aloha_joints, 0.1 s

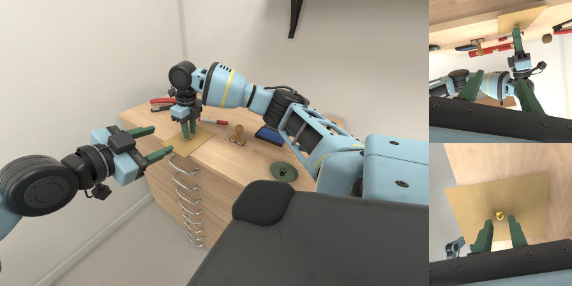R joints 111 57 -67 84 83 -103 -159, 564 -413 31, 1 0 -100, 8 -100 0, 28. L joints 120 8 -89 92 96 -16 146, 484 -237 141, 7 -97 -25, 91 -4 41, 60. Torso joints 345. Camera 187 -69 378, 47 -63 -62, -80 -60 0
[2.086, 0.134, -1.546, 1.600, 1.680, -0.273, 2.557, 0.55, 1.940, 0.990, -1.173, 1.467, 1.445, -1.798, -2.779, 0.26, 0.345]

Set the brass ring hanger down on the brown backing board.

[2.087, 0.135, -1.546, 1.600, 1.680, -0.274, 2.558, 0.55, 2.018, 0.975, -1.170, 1.442, 1.470, -1.869, -2.780, 0.26, 0.345]
